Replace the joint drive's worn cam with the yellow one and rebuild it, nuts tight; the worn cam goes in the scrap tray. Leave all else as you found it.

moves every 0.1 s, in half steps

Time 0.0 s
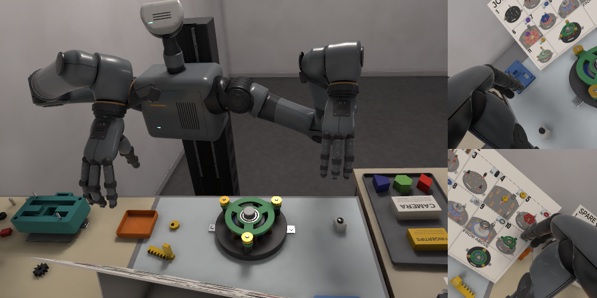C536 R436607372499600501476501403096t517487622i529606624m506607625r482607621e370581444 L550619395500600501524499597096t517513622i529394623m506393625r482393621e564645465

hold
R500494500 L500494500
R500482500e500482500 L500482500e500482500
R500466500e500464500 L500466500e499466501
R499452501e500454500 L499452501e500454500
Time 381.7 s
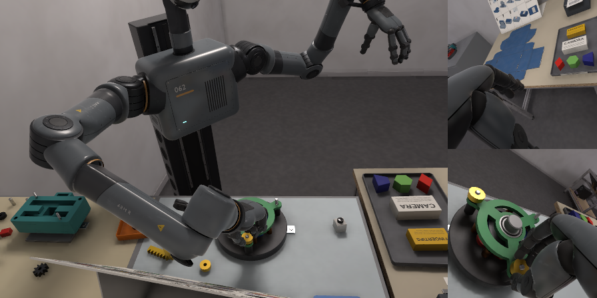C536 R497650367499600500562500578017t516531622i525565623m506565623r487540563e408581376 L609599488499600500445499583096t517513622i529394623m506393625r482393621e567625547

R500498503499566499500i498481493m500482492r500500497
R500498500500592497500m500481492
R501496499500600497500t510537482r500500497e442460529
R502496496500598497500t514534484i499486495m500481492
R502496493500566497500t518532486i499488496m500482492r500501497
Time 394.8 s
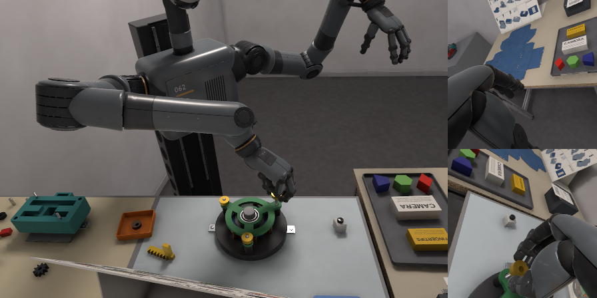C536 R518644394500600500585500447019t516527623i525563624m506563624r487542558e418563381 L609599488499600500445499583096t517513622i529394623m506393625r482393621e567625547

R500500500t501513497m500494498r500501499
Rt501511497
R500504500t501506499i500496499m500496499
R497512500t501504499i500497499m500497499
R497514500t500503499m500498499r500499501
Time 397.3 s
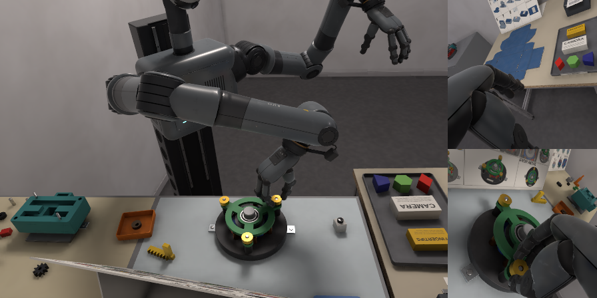C536 R518649394500600499403500477019t517528623i525564625m506564624r486543556e462570392 L609599489499600500445499583096t517513622i529394623m506393625r482393621e567625547

R503500503501612499500t501509498i499493498m500494498
R503502503503612497500t501514497i499489497m500491497
R503502503503612497500t501515496m500491496e473530473
R503500500503612497500
R503502500503614497500t501513496i499491497m500493497
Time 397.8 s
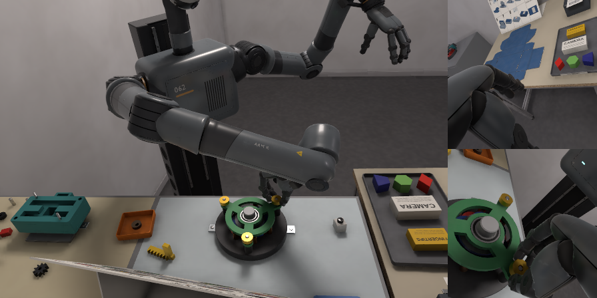C536 R517649394500600499431501572018t517529623i525564625m506563624r486543556e457578386 L609599489499600500445499583096t517513622i529394623m506393625r482393621e567625547

R503502500503614497500t500511497i499492498m500494498
R504500499503612497500
R504500499503612497500
R504500499503614497500t500511497
R503500497503614497500t500510497m500495498
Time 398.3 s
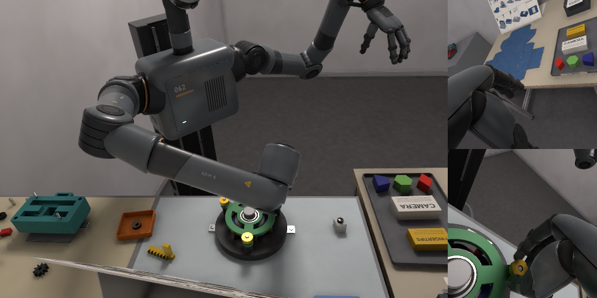C536 R517649394498600499527501596018t517528623i525564625m506562624r486543556e435578377 L609598489499600500445499583096t517513622i529394623m506393625r482393621e567625547

R504500496502612496500
R503500494502614496500t500510498i500493498
R503500494502612496500t500511498
R503498494502606496500t501513497i499492497m500495498
R504498496500586494500t501512497
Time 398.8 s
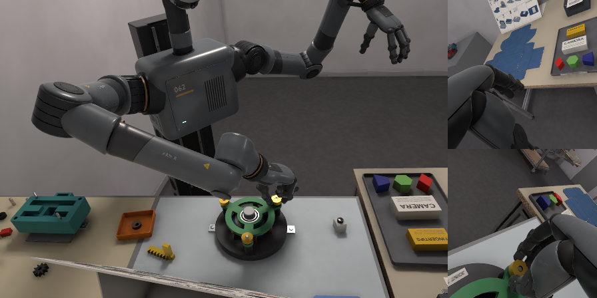C536 R518649395499600500596501529018t517527624i525563624m506562624r486543556e417566379 L609598489499600500445499583096t517513622i529394623m506393625r482393621e567625547

R504498496499548496500t501511497i500493498
hold
R502498496t501513497m500496499
Rt501514497
Rt500508498i500496499m500498499
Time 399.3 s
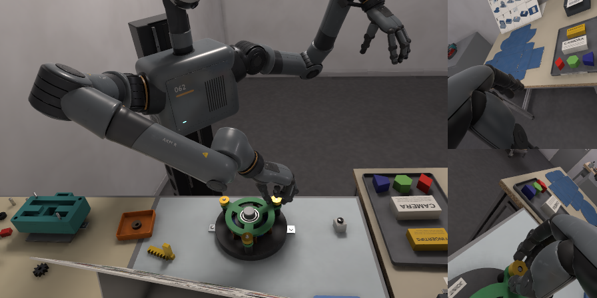C536 R518649395500600500599500516019t517527624i525563624m506562624r486543556e418558383 L609599489499600500445499583096t517513622i529394623m506393625r482393621e567625547

R502498496500498500500t500501500i500499500m500499500
R503498494500496500500t500499500i500501500m500500499
R502500496500494500500t500498500m500501500
R502500496500488500500t500498500i500502500m500502500
R500500497500476500500t500498500i500502500m500503500
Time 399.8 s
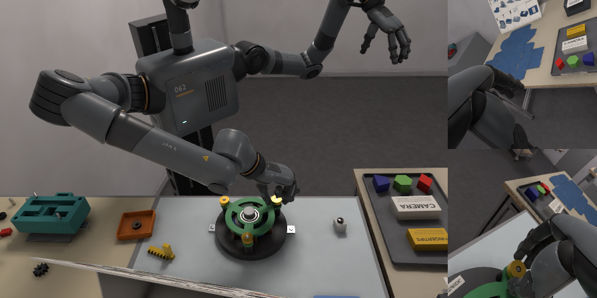C536 R518649394499600500597501524024t517524624i525565625m506563624r486543556e417561382 L609599489499600500445499583096t517513622i529394623m506393625r482393621e567625547

R499500499500456500500t500494500i501508500m500509500r500499503
R499502499500426500500t500495500i501508500r500499505
R500502500499404501500t500498500m500507501r500499505e533564477
R501502501499396501500i500502500r500499506
R503500503500396500500r500499505
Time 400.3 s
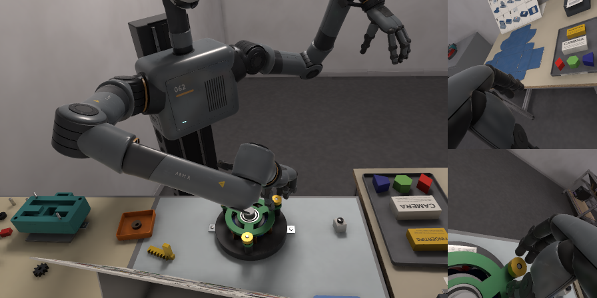C536 R518649394500600500552500585036t517520624i526573625m506573625r487541563e423576376 L609599488499600500445499583096t517513622i529394623m506393625r482393621e567625547

R501502504500396500500r500499504
R500502503499394501500
R501500501497394503500
R501500501497394503500e596500531
R501500504497394503500
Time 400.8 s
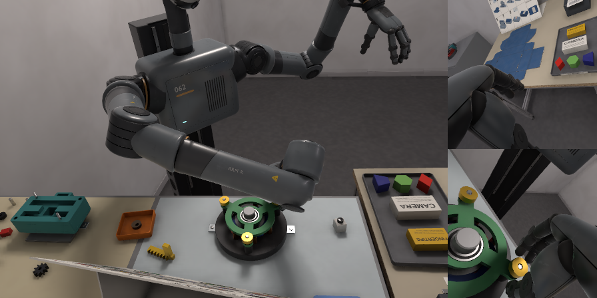C536 R518649394501600501458499591036t517520624i526573625m506573625r487540566e446582380 L609599489499600500445499583096t517513622i529394623m506393625r482393621e567625547

R500500503496394501500
R499500501496394501500
R500500500494394503500
R500500500494394503500
R500498500496394501500
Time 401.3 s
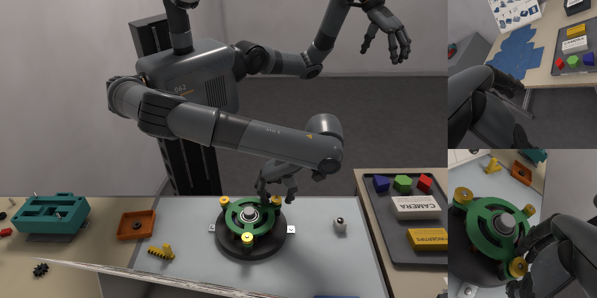C536 R518649394500600501401500516036t517520624i526573625m506573625r487540566e461578389 L609599489499600500445499583096t517513622i529394623m506393625r482393621e567625547

R500498500497394500500e509452522
R500498500496394498500
R500498500496394498500
R500498500497394500500
R500498500497394500500
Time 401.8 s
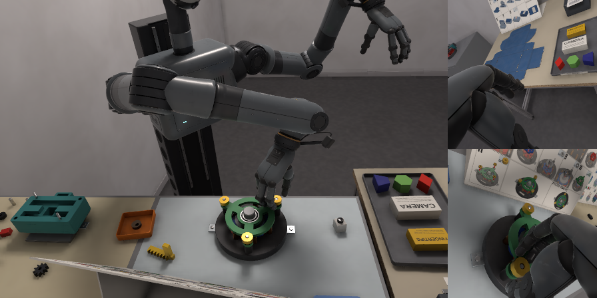C536 R518649394500600501433501426036t517520624i526573625m506573625r487540566e459566392 L609599489499600500445499583096t517513622i529394623m506393625r482393621e567625547

R499498501497396500500
R499498501499396501500
R497498500499396501500e435466486
R499498499497396500500
R499500499499396499500
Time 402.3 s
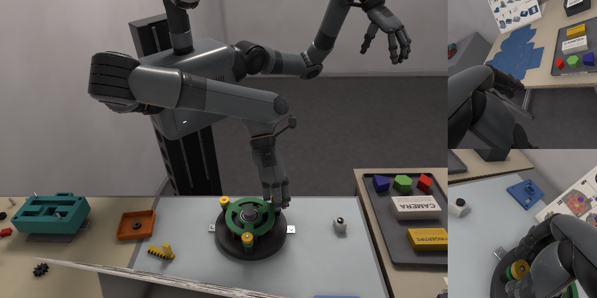C536 R518649394500600500525500403036t517520624i526573625m506573625r487540566e443557388 L609599489499600500445499583096t517513622i529394623m506393625r482393621e567625547

R499500499500396500500
R497500500500398500500e407506479
R499500499500400500500
R500498497501414499500e434510490
R499498496500450497500
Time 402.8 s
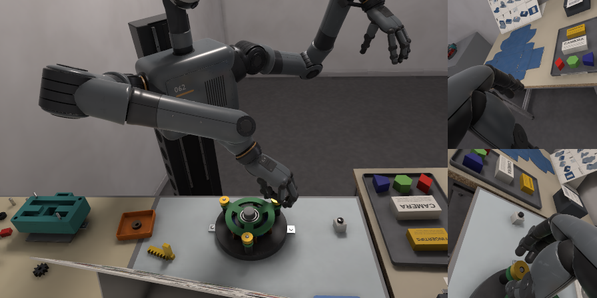C536 R518649394500600499590500457036t517520624i526573625m506573625r487540566e422558383 L609598489499600500445499583096t517513622i529394623m506393625r482393621e567625547

hold
hold
hold
R500502497t500504500i500496500m500496500
Rt500506500i500495500m500494500
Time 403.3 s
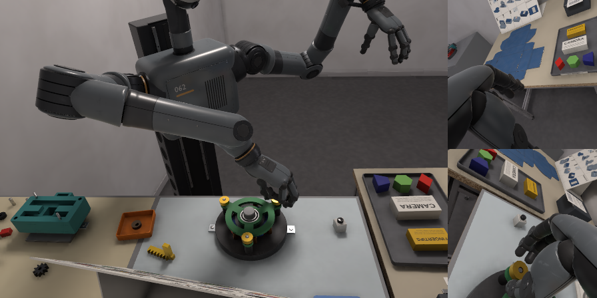C536 R518649394500600500591500459032t517522624i526571625m506571625r487540566e420558383 L609599489499600500445499583096t517513622i529394623m506393625r482393621e567625547

R499502499500504500500i500495500
R499502501500510500500t500505500i500495500m500494500
R499502501501522501500t500505500i500495500m500495500
R500500500501536501500t501509498i500496499m500496498
R501500501501564501500t502521493i499491497m500491496r500500497e553482513
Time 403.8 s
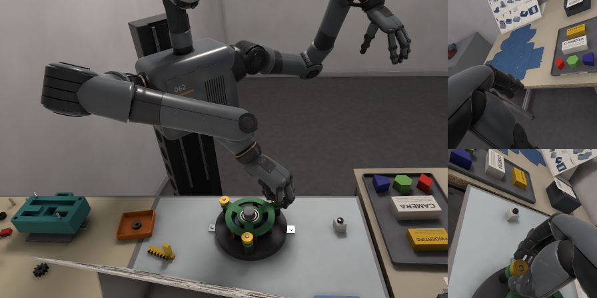C536 R517650394500600501580501440020t516528624i525565625m506564624r487540566e423558383 L609599489499600500445499583096t517513622i529394623m506393625r482393621e567625547

R501502501500592500500t503526490i499489496m500489494
R503500500500604500500t503523491r500500497
R503500500500606500500t504526491i499486496m500487495r500500497e597500525
R503500500500606500500t504528490i499485496m500486495
R501500501501606501500r500500497
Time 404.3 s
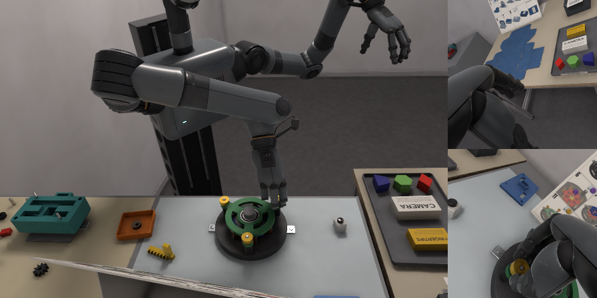C536 R518650394501600500497500400018t516530623i525564625m506563624r487540561e445556389 L609599489499600500445499583096t517513622i529394623m506393625r482393621e567625547

R501502501501608501500t504525491i499487496m500488495r500500497
R501502501501606501500t503520493i499489496m500490496
R500502500501606501500t503516495i499491497m500492497r500501498
R500502500503606500500t503513496i499493497m500493497r500501498e542542507
R500502500501606499500t502512497i499493498
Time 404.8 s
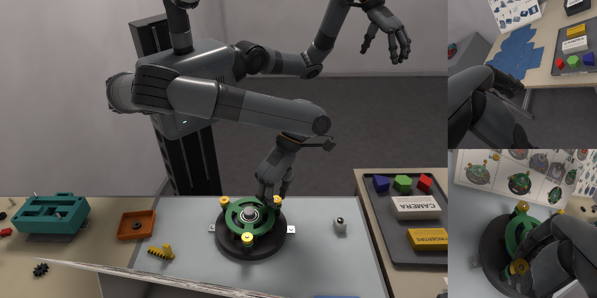C536 R518649394500600500415500448018t517529623i525565624m506564624r487541557e460566392 L609599489499600500445499583096t517513622i529394623m506393625r482393621e567625547

R500502500501606499500r500501499
R500502500503604500500t502518494i499490497m500491496r500502499
R501502501503604500500t502521493i499488497m500490497
R500502500501606499500
R500502500503606497500t502522492i499488496m500490496e466526472
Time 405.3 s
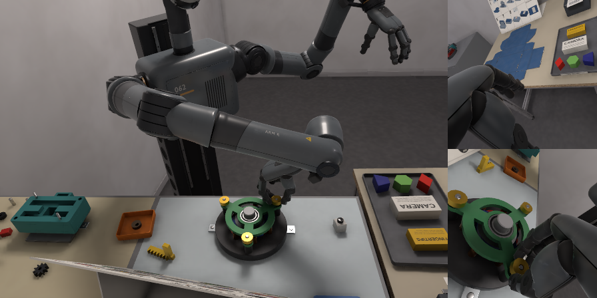C536 R518649394500600499409500542018t517529623i525565625m506563624r486543556e461578389 L609599489499600500445499583096t517513622i529394623m506393625r482393621e567625547

R500502500503606497500t502521493i499488496
R500502500501606499500t501519494i499489497m500492497
R500502500501606499500
R501502499503606497500
R501502499503606497500t501517495i499491497m500493497e412488473
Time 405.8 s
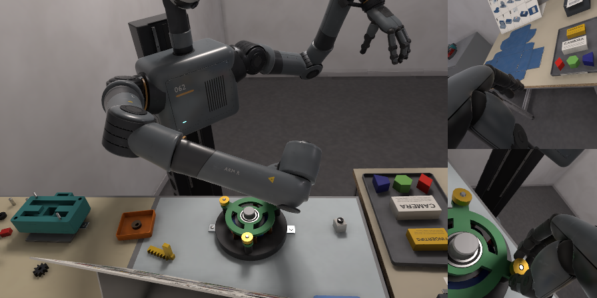C536 R517650394500600500485500599018t517529623i525565625m506563624r486543556e445581380 L609599489499600500445499583096t517513622i529394623m506393625r482393621e567625547

R500502497501606499500t501516495
R500502497501606499500t501515496i499492498m500494498
R500502497500604497500
R502500496500606497500t502517495i499491497m500493497
R502500496500606497500t502516495
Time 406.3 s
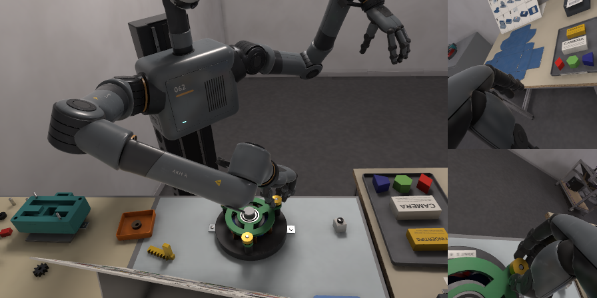C536 R517650394499600500574501567018t517529623i525565624m506563624r486543556e422574377 L608598489499600500445499583096t517513622i529394623m506393625r482393621e567625547

R502500496500604497500
R503500497500596497500t501517495i499490497
R503498497500562497500t501520494i499489497m500492497
Rt501521493i499489497
hold
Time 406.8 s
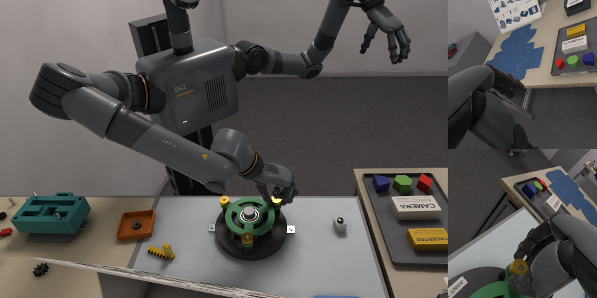C536 R517650395499600500599501516018t517529623i525564624m506562624r486543556e418558383 L609599489499600500445499583096t517513622i529394623m506393625r482393621e567625547

hold
Rt501516495i499492498m500494498
R503498497499498499500t500506499i500497499m500498499
R503498497499494499500t500499500i500500499m500500499
R502498496500490500500t500499500i500501500m500501500
R502498496500478500500t500499500i500502500m500502500
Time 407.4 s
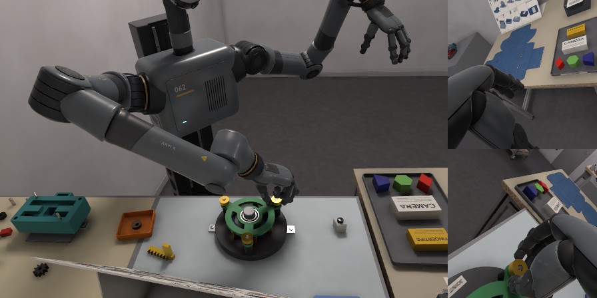C536 R518650394500600500598500519022t517526624i525566624m506563624r486543556e417560382 L609599489499600500445499583096t517513622i529394623m506393625r482393621e567625547

R500500497499462501500t500499499i500502500m500503500
R499502499499434501500t500496500i500505500m500507500r500499501
R500502500499410501500t500493500i501507500m500508500r500499505e526568476
R500502500500398503500t500495500i500505500r500497506
R503502503500394503500t500498500r500498507
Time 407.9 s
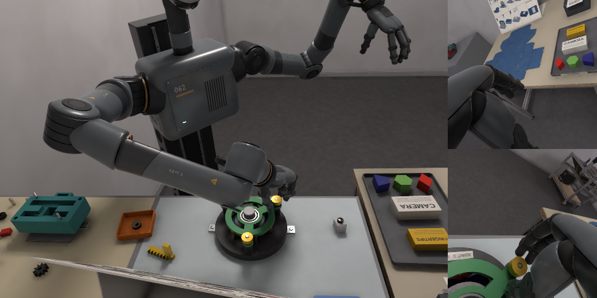C536 R517650394500600499566501575035t517520623i526573624m506572624r487542560e422575377 L609599488499600500445499583096t517513622i529394623m506393625r482393621e567625547

R501502504500394500500r500499505
R501500504500394500500r500500504
R500500503499394501500
R500500503497394503500
R501500504497394503500e592494535
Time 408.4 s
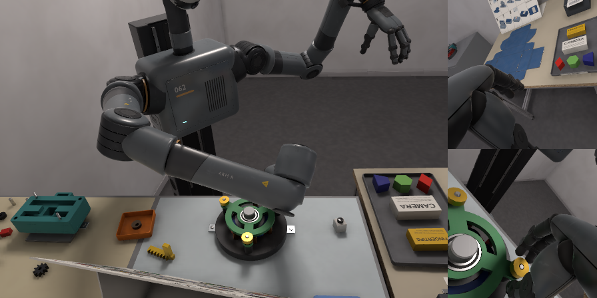C536 R518650394501600501483499598036t517520623i526573624m506573624r487540566e445582379 L609599489499600500445499583096t517513622i529394623m506393625r482393621e567625547

R501500504497394503500
R501498501496394501500
R500498500496394501500
R497500500494394503500
R499500501494394503500
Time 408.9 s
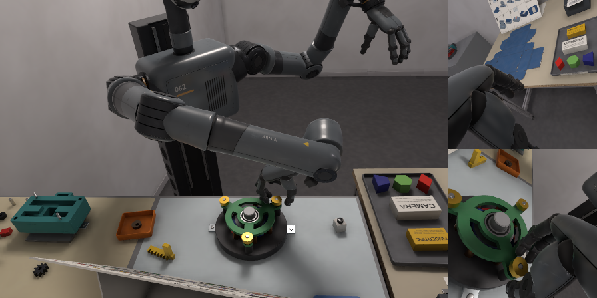C536 R518650394501600501405500531036t517520623i526573624m506573624r487540566e461578388 L609599489499600500445499583096t517513622i529394623m506393625r482393621e567625547

R500498500496394501500
R500498500497394500500
R499498499497394500500e490448512
R499498499497394500500
R499498501497394500500
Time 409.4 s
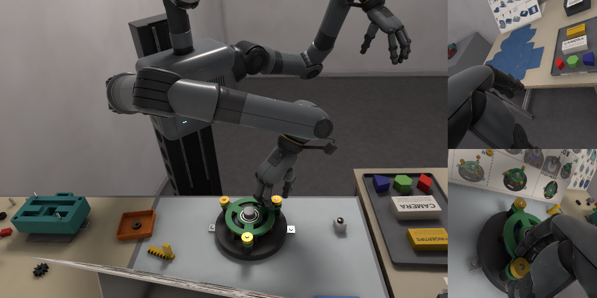C536 R518650394500600501422501438036t517520623i526573624m506573624r487540566e460566392 L609599489499600500445499583096t517513622i529394623m506393625r482393621e567625547

R500498503497394500500
R500498500497396500500
R499498499497398500500
R499498499500396500500e427470483
R499500501500394500500
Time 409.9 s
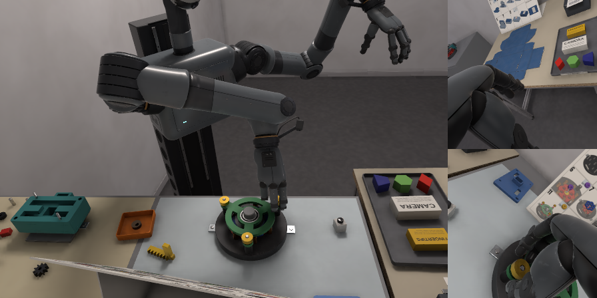C536 R518650394500600500509500400036t517520623i526573624m506573624r487540566e445557388 L609599489499600500445499583096t517513622i529394623m506393625r482393621e567625547

R497498500499394499500
R497498500499398499500
R499500499500400500500
R499502496500406500500e427512489
R500500494500438497500
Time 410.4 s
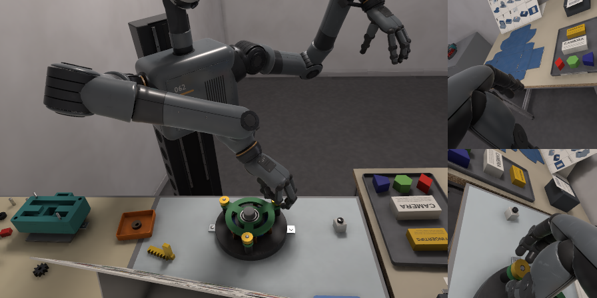C536 R517650394499600500586501450036t517520623i526573624m506573624r487540566e422558383 L609599489499600500445499583096t517513622i529394623m506393625r482393621e567625547

R502498496500476497500e484498501
hold
hold
R500500500t500502500m500499500
R499498501t500507500i499494500m500494500
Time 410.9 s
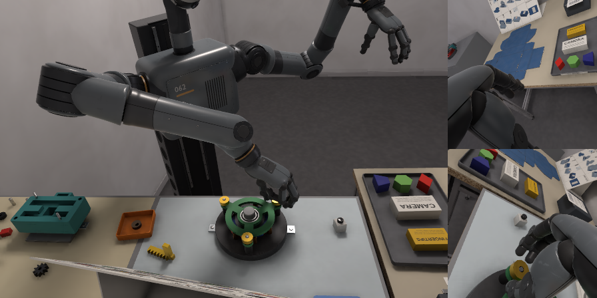C536 R518650394500600500591500459035t517521623i526573624m506573624r487540566e421557383 L609599489499600500445499583096t517513622i529394623m506393625r482393621e567625547

R499498501501506501500t500504500i500495500m500496500
R499500501501512501500t501511498i500495499m500496499r500500499
R500500503500522500500t500501500i500499500m500499500r500500501
R500500503500536500500i500497501m500496501
R501500501500564500500t500497501i500498501r500500501
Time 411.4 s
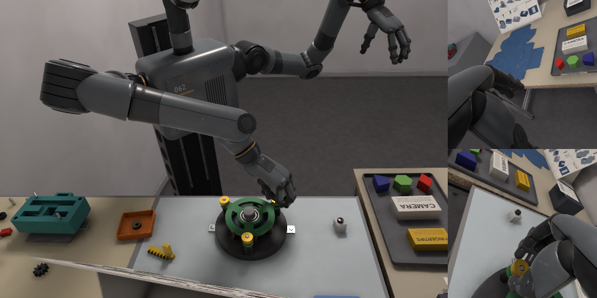C536 R517650395500600500583500444024t517527623i525568624m506567624r487540567e424556384 L609599489499600500445499583096t517513622i529394623m506393625r482393621e567625547

R501502501501590501500i500496500m500501500
R501500501500602500500t501513497i500494498m500494497r500500499e591490522
R500500503500606500500t503529490i499487496m500487494r500500497
R499500501501606501500t505538482i499481493m500480491
R497500500501606501500t504533484r500500497e583518524
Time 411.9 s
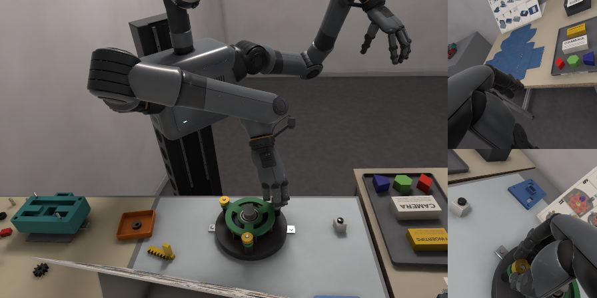C536 R518650394501600501506501400017t518532622i525564624m506566624r487540565e445556389 L609599489499600500444499583096t517513622i529394623m506393625r482393621e567625547

R496500501501606501500t503532485r500500497
R496500501501606501500t503529487i499483494m500481492r500500497
R494500503501606501500t502526489i499484494m500483493r500500497
R493500504501606501500t501523491i499487496m500485495r500500497
R494502505503604500500t500520493i499489497m500487496
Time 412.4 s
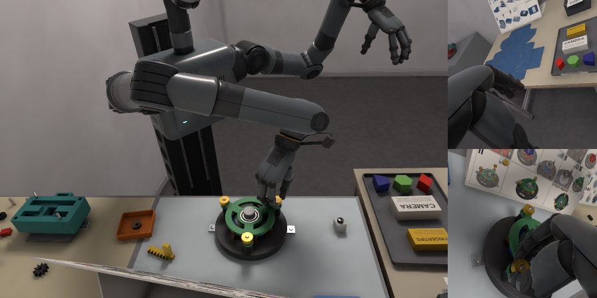C536 R518649394500600499420500440017t519531623i525564624m506566624r487540560e461565393 L609599488499600500445499583096t517513622i529394623m506393625r482393621e567625547

R494502505503604500500t500518494m500488496r500501497
R495502507501604499500t499516495i499491497m500490496e507540490
R495502507503606497500t499515496i499493498m500492497e492536483
R497502508503606497500t499514496m500493497r500501499e480536475
R498502507504606499500e467532470
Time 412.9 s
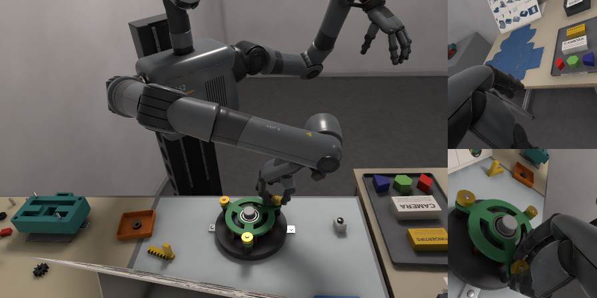C536 R517649393500600499406500534018t518529624i525563624m506564624r487542557e461576389 L609599488499600500445499583096t517513622i529394623m506393625r482393621e567625547

R501502507504604499500t499516495r500501499 L498498504
R501502507503606497500t499517494m500493497
R503500506503606497500t499518494m500492497
R504500504503606497500t499520494i500493498
R504500504503608497500t500522492i499492497m500491496e413492471
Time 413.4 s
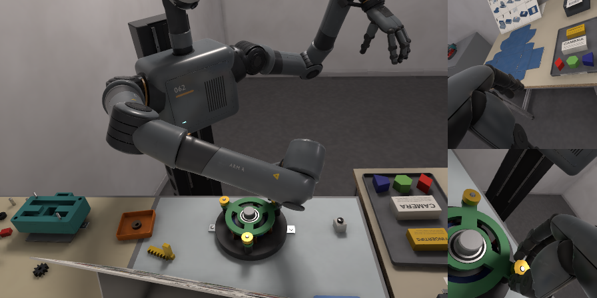C536 R517650394499600499475500597018t517529623i525563624m506564624r486543556e445580380 L608598488499600500445499583096t517513622i529394623m506393625r482393621e567625547

R506500503502606496500m500490496
R506500500502606496500
R504498499502606496500t501523492i499491497 L503502500
R506498497500608497500t501524491m500489495e418460505
R504498496499608496500
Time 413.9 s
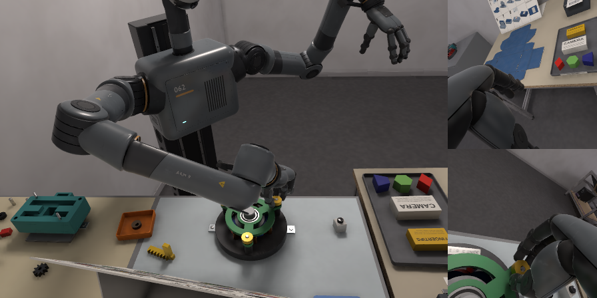C536 R517650395498600500567501575017t517529623i525563624m506565624r486543556e422573377 L608598489499600500445499583096t517513622i529394623m506393625r482393621e567625547

R504498496499608496500
R506496495500598494500t501524492
R506496495500560494500
R505496493499524496500
L502500496
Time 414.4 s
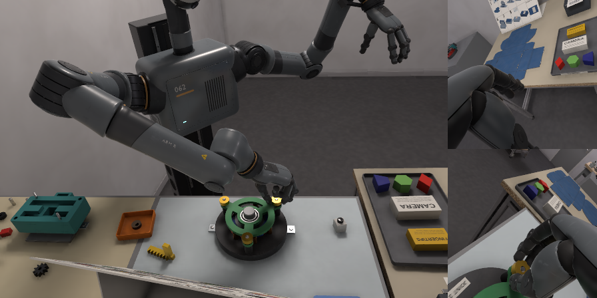C536 R517650396499600501599501516017t516530623i525562624m506565624r486543556e419557384 L609599489499600500444499583096t517513622i529394623m506393625r482393621e567625547

R503496492499500499500t502522493i499492498m500489496
Rt502521493
Rt501520493i500493498m500490496
Rt501514496i500494498m500492497 L500500500
Rt500505499i500498499m500497499
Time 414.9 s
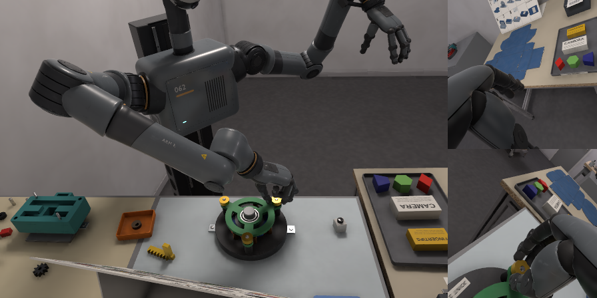C536 R517650395499600501599501516018t517530623i525563624m506565624r486543556e419557384 L609598489499600500445499583096t517513622i529394623m506393625r482393621e567625547

R505496493499498499500t500499500i500501500m500501500
R502496493499494499500t500499500i500501500
R502496493499490499500t499499500i500502500m500502500
R502498496499478499500t499499500i500502500m500503500
R500500497499464499500t499495500i501505500m500506500r500499502
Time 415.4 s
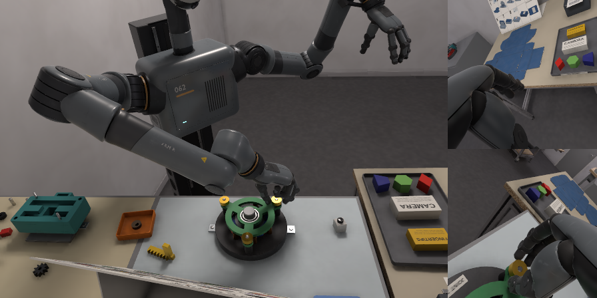C536 R517649395499600501597500525024t517526624i525566624m506568624r486543556e417560382 L609598489499600500445499583096t517513622i529394623m506393625r482393621e567625547

R500502497497436500500t500493499i501507500r500499505
R500502497499410501500t500494500r500498507e525566474
R500502500499396501500t500498500r500498506
R501500501500394500500m500501500r500499505
R503502503500396500500 L501502501
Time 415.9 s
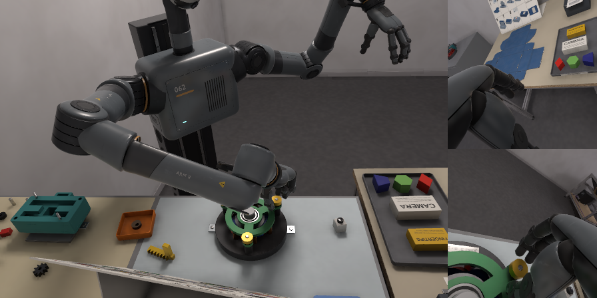C536 R517649394500600500549500587036t517520623i526573624m506573624r487540564e426576376 L609598488499600500445499583096t517513622i529394623m506393625r482393621e567625547

R503500503499394501500r500500502
R500500503497394503500
R500500503497394503500r500500501
R501500501496394501500e591498533
R501500501496396501500
